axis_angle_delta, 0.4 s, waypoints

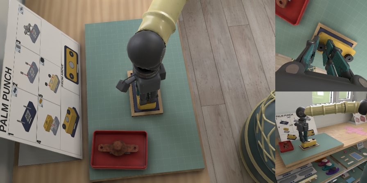R 784 88 110, 0 0 -100, 25 -97 0, 21. Camera 791 510 964, 2 -45 -89, -100 1 -3

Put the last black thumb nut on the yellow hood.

position: 0.0 0.0 -0.3; gripper: 1.6
